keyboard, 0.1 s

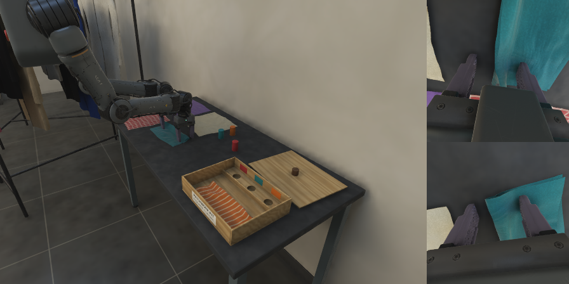R -141 629 1187, 0 100 0, -83 0 -55, 64. L -248 628 1334, 1 100 0, -83 1 -55, 64. Base. Camera 1402, 0 48 88, 100 -1 0

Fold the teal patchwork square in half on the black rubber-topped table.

L> a2 r1 s1
